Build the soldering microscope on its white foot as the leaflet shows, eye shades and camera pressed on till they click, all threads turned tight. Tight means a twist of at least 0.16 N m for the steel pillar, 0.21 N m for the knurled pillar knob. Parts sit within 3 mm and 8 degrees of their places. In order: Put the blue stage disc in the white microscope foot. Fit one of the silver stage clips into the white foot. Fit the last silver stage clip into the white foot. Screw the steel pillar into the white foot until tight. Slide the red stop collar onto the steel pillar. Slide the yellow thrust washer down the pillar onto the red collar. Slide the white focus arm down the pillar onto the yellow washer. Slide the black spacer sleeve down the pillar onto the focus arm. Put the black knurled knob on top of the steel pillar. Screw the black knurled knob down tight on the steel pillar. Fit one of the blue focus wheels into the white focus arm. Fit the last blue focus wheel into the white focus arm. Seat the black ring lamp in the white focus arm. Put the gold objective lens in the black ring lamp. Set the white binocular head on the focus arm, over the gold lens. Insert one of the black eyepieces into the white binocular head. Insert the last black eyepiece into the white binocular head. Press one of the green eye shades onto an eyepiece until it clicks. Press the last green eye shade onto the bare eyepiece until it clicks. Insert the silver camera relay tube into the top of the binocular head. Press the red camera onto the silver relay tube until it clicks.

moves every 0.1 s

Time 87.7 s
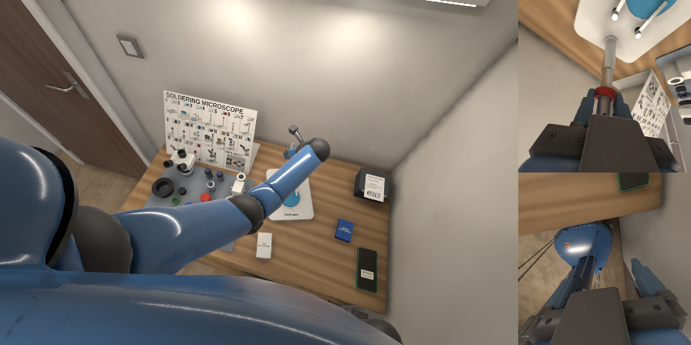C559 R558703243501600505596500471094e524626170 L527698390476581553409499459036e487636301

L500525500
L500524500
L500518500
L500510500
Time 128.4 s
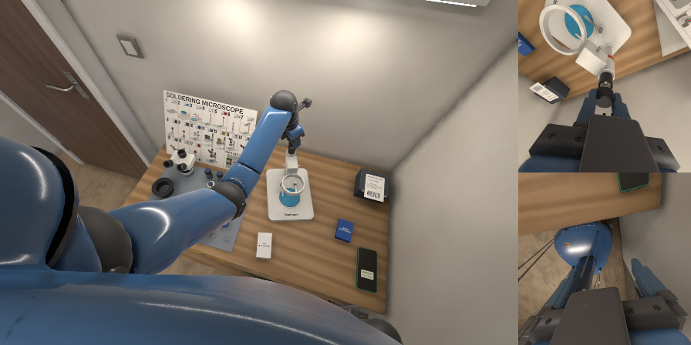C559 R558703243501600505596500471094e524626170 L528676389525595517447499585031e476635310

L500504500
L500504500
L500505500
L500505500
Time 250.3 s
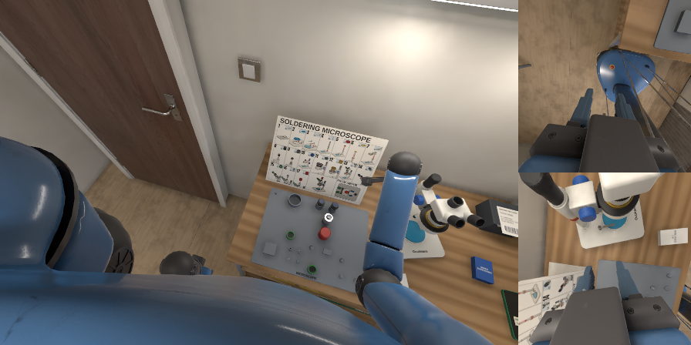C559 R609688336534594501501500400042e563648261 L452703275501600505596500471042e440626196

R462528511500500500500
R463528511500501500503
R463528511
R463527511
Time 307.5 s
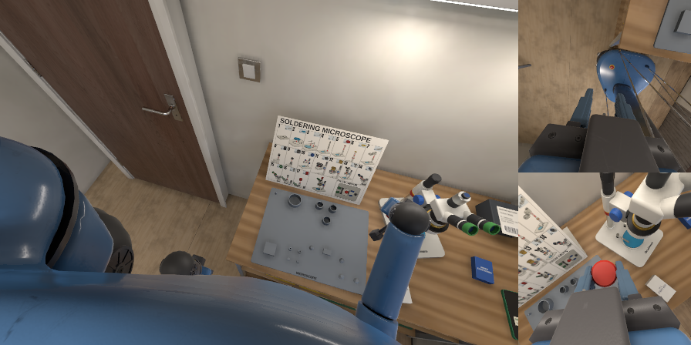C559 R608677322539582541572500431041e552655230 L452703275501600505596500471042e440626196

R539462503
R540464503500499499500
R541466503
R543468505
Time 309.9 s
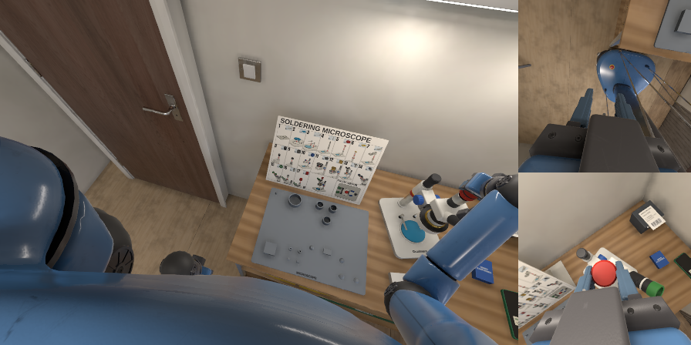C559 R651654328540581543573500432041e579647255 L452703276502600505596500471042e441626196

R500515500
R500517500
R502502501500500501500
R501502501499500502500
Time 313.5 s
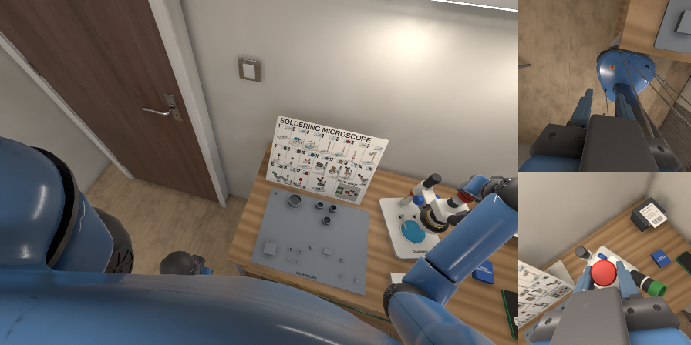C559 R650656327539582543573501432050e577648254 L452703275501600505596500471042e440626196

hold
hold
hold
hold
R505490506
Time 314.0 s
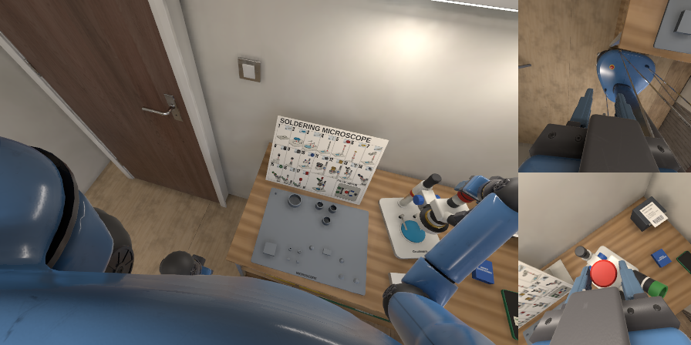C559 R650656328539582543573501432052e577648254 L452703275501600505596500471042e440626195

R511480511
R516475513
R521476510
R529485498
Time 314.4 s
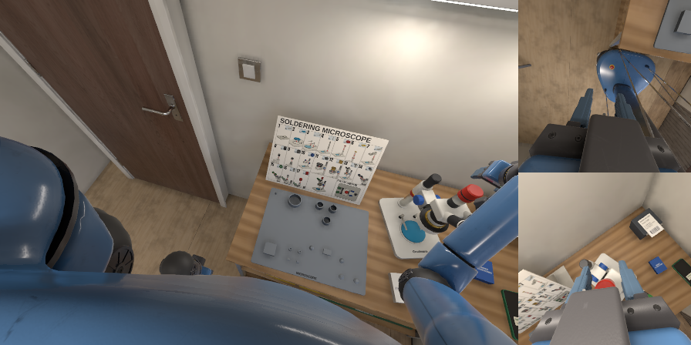C559 R658646332539582543573501432052e585642261 L452703275501600505596500471042e440626195

R536494485
R540499477
R541501475
R540501476
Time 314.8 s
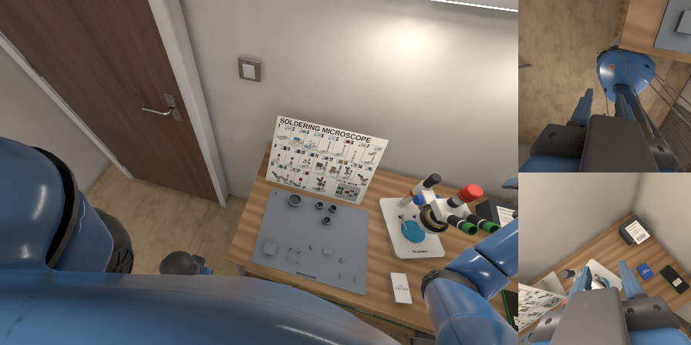C559 R676646323538582543573501432052e595638260 L452703276501600505596500471042e440626196

R537502478
R529501483
R520501488
R510500494
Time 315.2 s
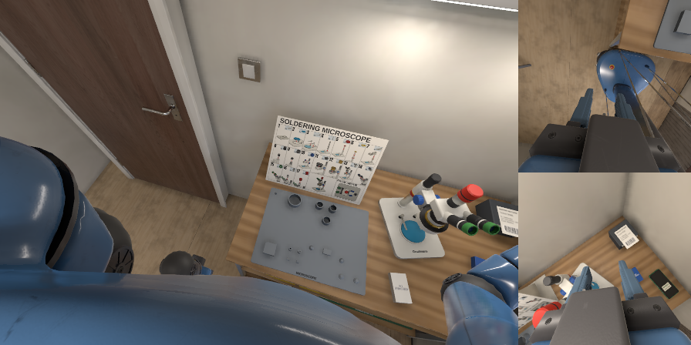C559 R688647316538582543573501432052e602635257 L452703275501600505596500471042e440626195

hold
hold
hold
R492505508496496501500
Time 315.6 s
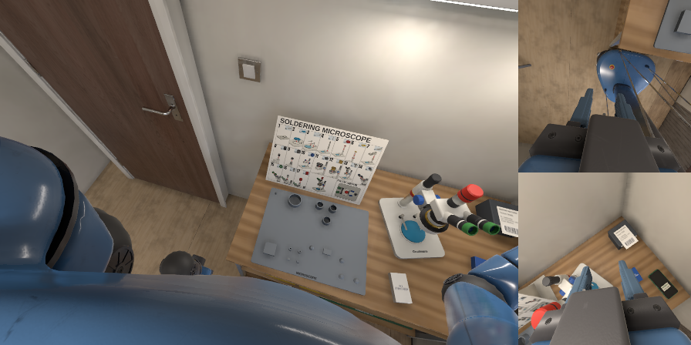C559 R688647316538582542574501433052e603634257 L452703275501600505596500471042e440626196

R484511515493491502497
R479514520491489503500
R476516523490487504500
R475516524490486504500
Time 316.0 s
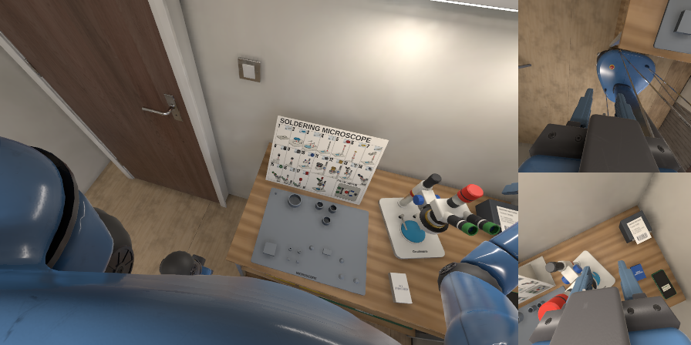C559 R678653326527589536585496448049e602633262 L452703275501600505596500471042e440626195

R474516524490487504500
R474516523489487504500
R475516522489486504500
R476516522489486504500
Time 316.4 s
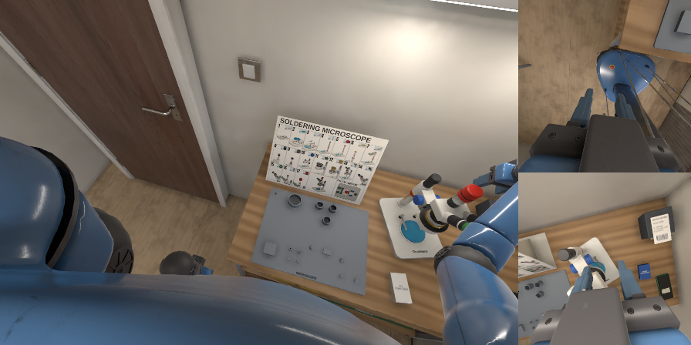C559 R667661336515596525594494468049e600629270 L452703275501600505596500471042e440626196

R475516523490486504497
R475516523490487504500
R476516522489487504496
R476515522490487504500
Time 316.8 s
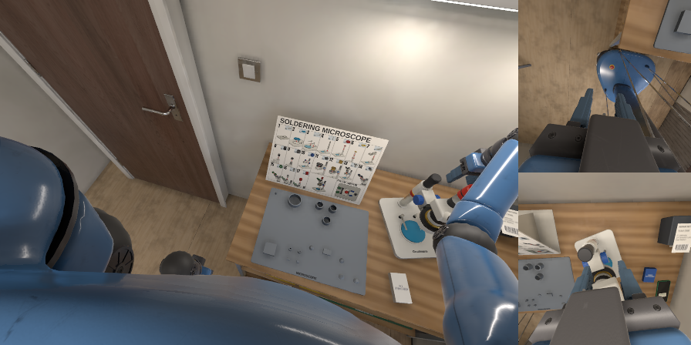C559 R655668346505599510599496489044e599623280 L452703275501600505596500471042e440626195

R477514521491487504500
R481511517492489503500
R487507512494493502500
R494503506
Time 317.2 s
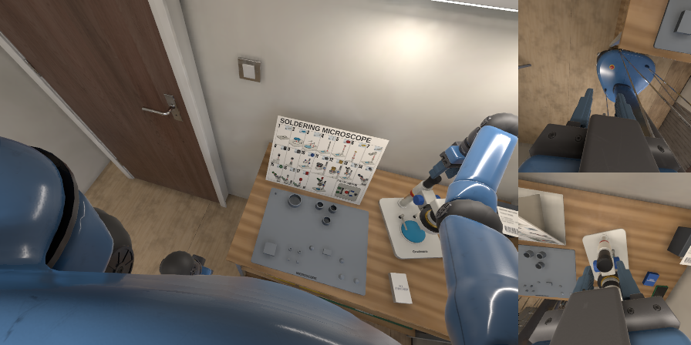C559 R648673353500600500600500503045e599614289 L452703275501600505596500471042e440626195

R498500501500499500500
hold
hold
R500501500500505500500
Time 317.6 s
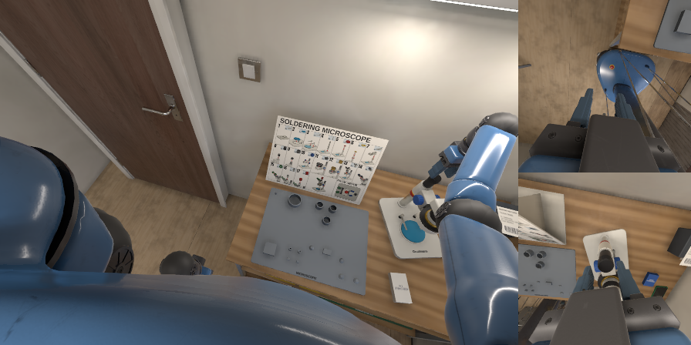C559 R648673353500600500600500503045e599614290 L452703275501600505596500471042e440626196

R501501500500510500500
R501501500500513500500
R500501499500515500500
R500502499500516500500
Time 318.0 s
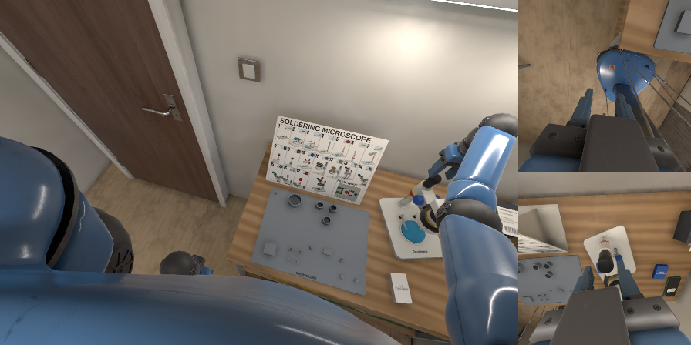C559 R648674352500600500598500481045e599614289 L452703275501600505596500471042e440626195

R501502499500517500500
R501501499500517500500
R500501500500516500500
R500502500500515500500
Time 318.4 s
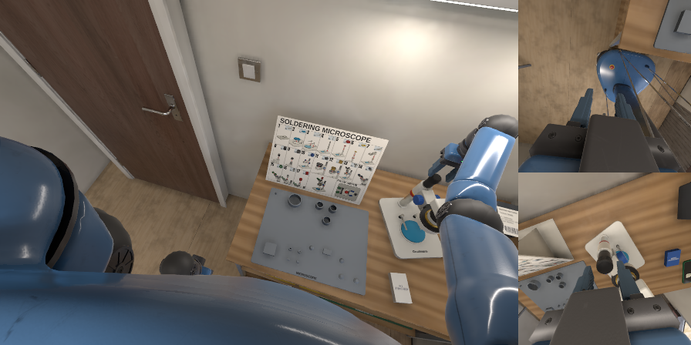C559 R648675352500600500590500457045e599614290 L452703275501600505596500471042e440626196

R500502499500514500500
R500506499500510500500
R500511499500505500500
R500513500
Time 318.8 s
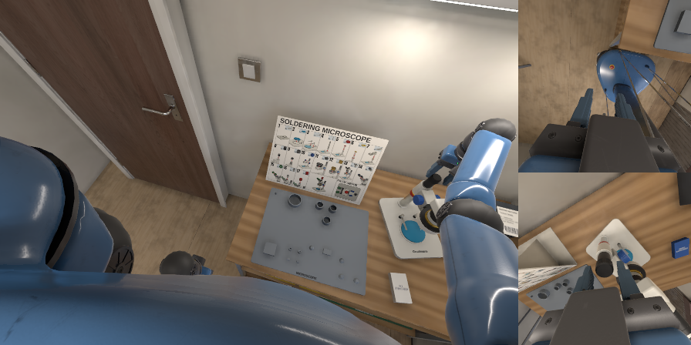C559 R648678352500600500584500446045e599614290 L452703275501600505596500471042e440626196

R500513500501501500500
R500507500
R500502500500500500500
hold
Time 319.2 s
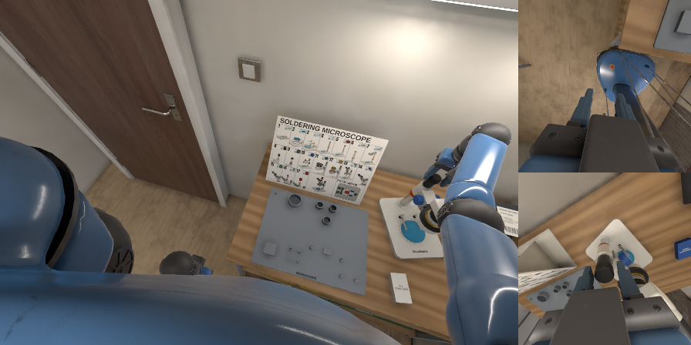C559 R648681352500600500584500445045e599613289 L452703275501600505596500471042e440626195

R500499500500500500476
hold
R500500500
hold
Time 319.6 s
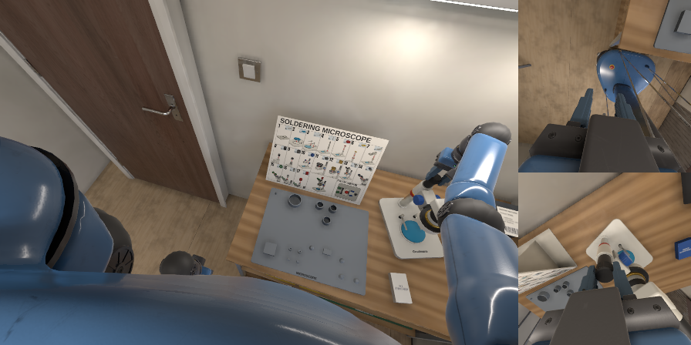C559 R648681352500600500584500445031e600613290 L452703275501600505596500471042e440626195

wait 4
R501500500500499500500
R501500500500498500500
hold
hold
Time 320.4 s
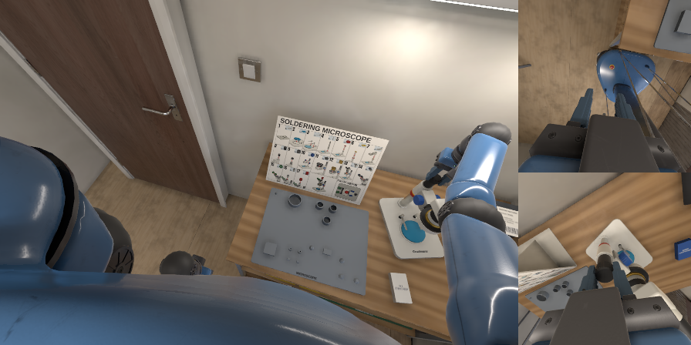C559 R649681352500600500584500446031e600613290 L452703275501600505596500471042e440626195

hold
R501500500500499499514
hold
hold
hold
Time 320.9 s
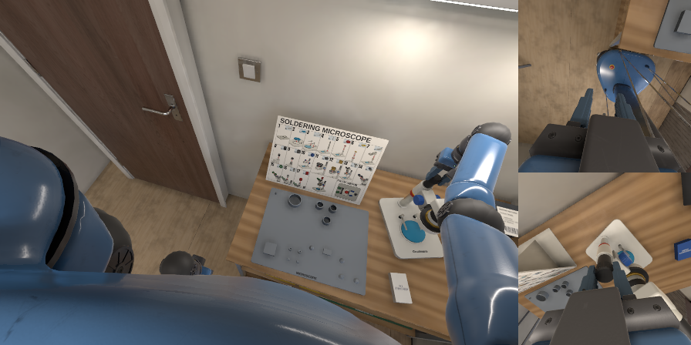C559 R649681352500600500584500446035e600613290 L452703275501600505596500471042e440626195

hold
hold
hold
hold
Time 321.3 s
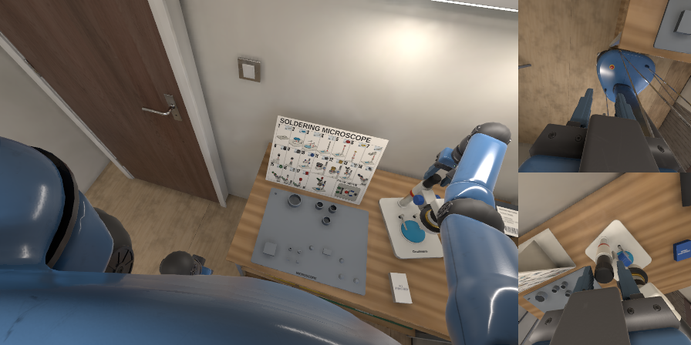C559 R649681352500600500585500447045e599613290 L452703275501600505596500471042e440626195

R495489493
R489480485
R479487483
R470499486
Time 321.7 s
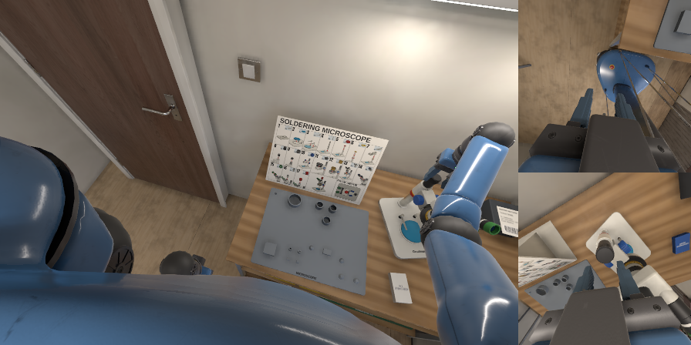C559 R642676347501600501585500447045e594623284 L452703275501600505596500471042e440626196

R462513491
R457524495
R456529497
R457529497
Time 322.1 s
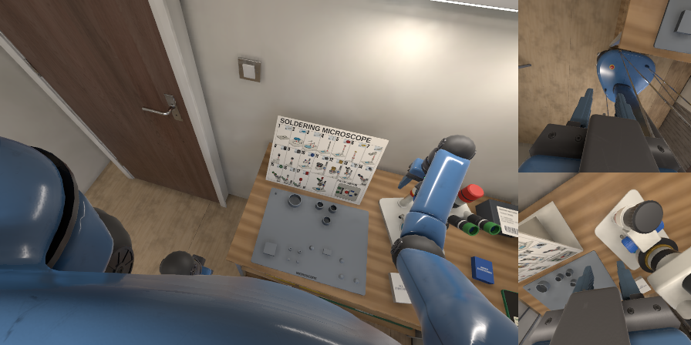C559 R623686344501600500585499447045e583635277 L452703275501600505596500471042e440626195

R457528497
R457528496
R457527496
R456526496
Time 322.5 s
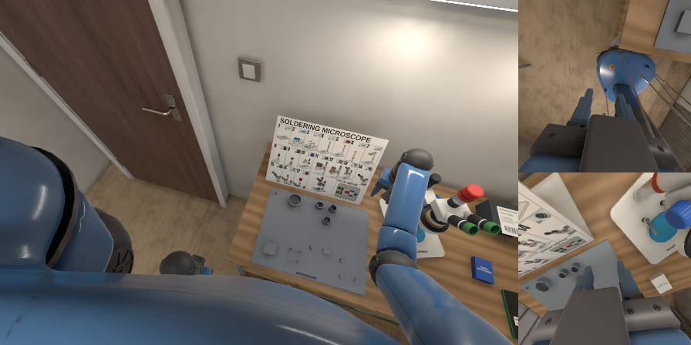C559 R604699343501600500585499447045e572642271 L452703275501600505596500471042e440626196

R455526496
R457525497
R461522497
R467518497
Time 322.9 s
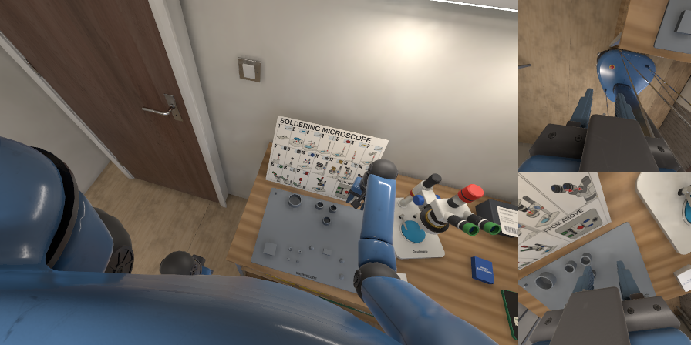C559 R586709341501600500585499447045e563647265 L452703275501600505596500471042e440626195

R480510498
hold
hold
hold
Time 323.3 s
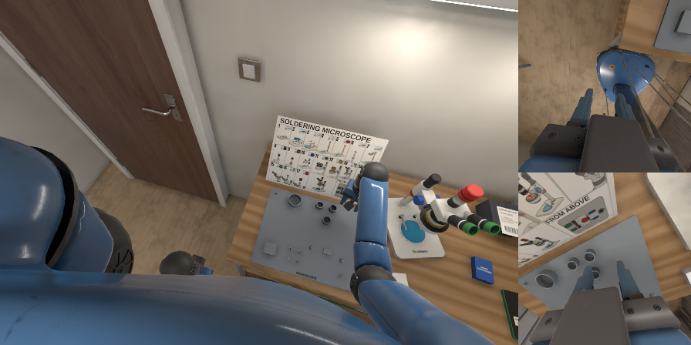C559 R582711341501600500585500447045e561648263 L452703275501600505596500471042e440626196

hold
hold
hold
hold
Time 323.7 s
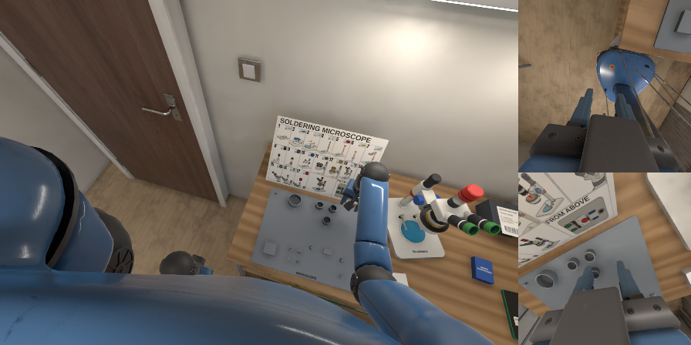C559 R582711341500600500585500447045e562648263 L452703275501600505596500471042e440626195

R500500500
hold
hold
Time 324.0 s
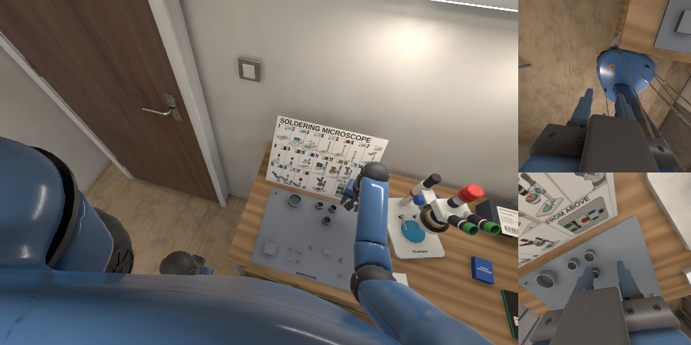C559 R582711341500600500585500447045e561648263 L452703275501600505596500471042e440626195

L500500500
done
